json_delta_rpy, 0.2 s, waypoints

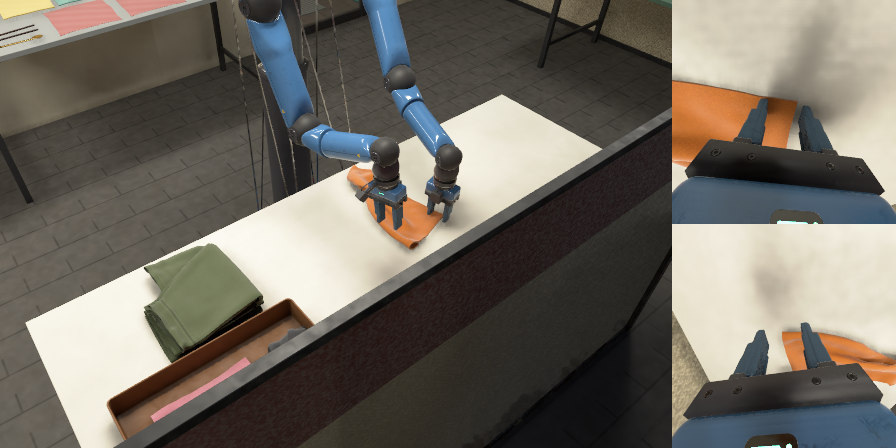R 576 -207 153, 14 2 -99, -99 -10 -14, 47. L 569 41 15, -2 0 -100, 99 15 -2, 45. Base. Camera 1312 -1109 1246, -52 50 -69, 69 72 0

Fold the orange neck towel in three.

{"right": {"position": {"x": 0.3, "y": -0.1, "z": 0.1}}, "left": {"position": {"x": -4.0, "y": -0.1, "z": -2.4}, "rotation": {"roll": -0.4, "pitch": 0.4, "yaw": 0.0}, "grip": 0.35}, "base": {"forward": 0.0, "left": -0.1, "turn_left": 0.0}}
